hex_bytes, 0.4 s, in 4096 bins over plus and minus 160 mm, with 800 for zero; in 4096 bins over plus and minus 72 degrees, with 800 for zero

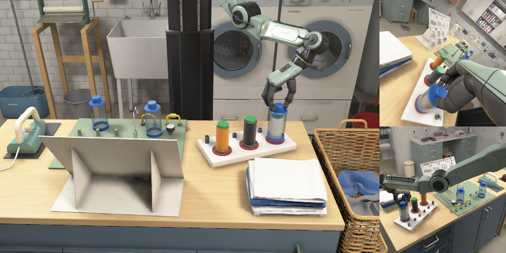R 328 677 1299, 0 100 -1, -99 0 -11, 30, tips 18 30 148, 31 79 150, 8 79 149, -14 52 67. Camera 1725, -1 51 86, 100 2 0

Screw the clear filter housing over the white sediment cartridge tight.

8008008007FF7F97D4B927CC75382280C8648157FE84B818800800800
